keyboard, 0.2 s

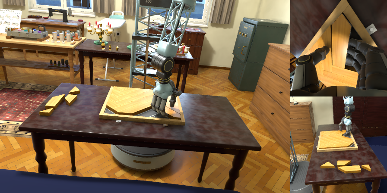R 165 564 1046, 21 96 20, -70 29 -66, 57, tips 0 -41 176, 30 39 178, 0 39 178, -30 39 178. Camera 612, 4 43 90, 100 -8 0

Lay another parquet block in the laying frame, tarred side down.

> d3 r1 w3 x1
